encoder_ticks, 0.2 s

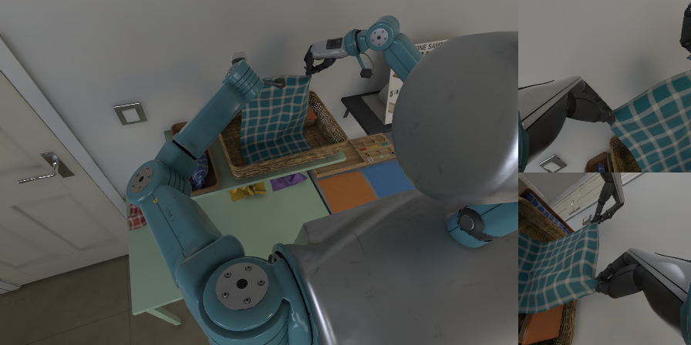R joints 67 33 -45 82 68 -64 -33, 613 -163 634, 42 0 -91, 45 87 21, 0, tips 15 43 124, 24 56 127, 4 46 124. L joints 65 22 -56 95 21 -69 62, 611 55 636, 41 -24 -88, -90 0 -43, 0, tips 15 -38 127, 17 -50 125, 4 -45 125. Torso joints 605. Base. Camera -12 260 1095, 53 -24 -81, -33 -94 6
2809,2420,1539,2985,2827,1321,1675,0,15,43,124,24,56,127,4,46,124,2785,2299,1411,3132,2281,1266,2748,0,15,-38,127,17,-50,125,4,-45,125,605,0,0,2048

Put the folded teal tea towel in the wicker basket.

2808,2418,1538,2972,2823,1324,1669,0,17,59,117,20,38,121,4,44,123,2781,2300,1412,3121,2277,1279,2746,0,17,-63,118,19,-36,120,5,-41,123,605,0,0,2048
